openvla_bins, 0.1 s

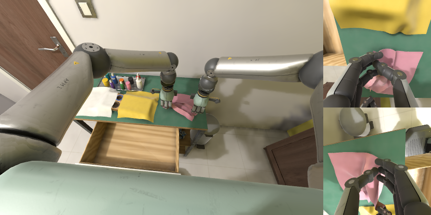R 213 12 745, 0 56 83, -20 81 -55, 0, tips 0 -6 143, 23 4 146, 0 9 148, -23 4 146. L 33 -19 765, 1 56 83, 16 -82 55, 0, tips 0 -2 141, 23 4 141, 0 -16 148, -23 4 141. Base. Head 5 56. Camera 1490, 0 -56 -83

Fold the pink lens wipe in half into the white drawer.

128 126 124 128 128 128 0 128 128 128 128 128 128 128 128 128 128 128 128 128 127 124 128 128 128 0 128 128 128 128 128 128 128 128 128 128 128 128 128 128 128 128 128
